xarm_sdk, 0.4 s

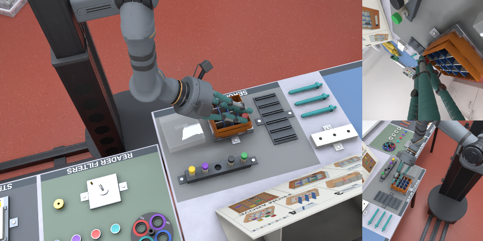R 342 -421 77, 81 -13 -58, -57 9 -82, 21. Camera 88 -939 924, 8 54 -84, 97 -24 -6
arm.set_servo_cartesian([342.3, -421.2, 77.2, -125.1, -0.4, -99.2])
arm.set_gripper_position(138)

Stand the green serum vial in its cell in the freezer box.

arm.set_servo_cartesian([342.4, -421.1, 74.5, -125.2, -0.4, -99.3])
arm.set_gripper_position(237)
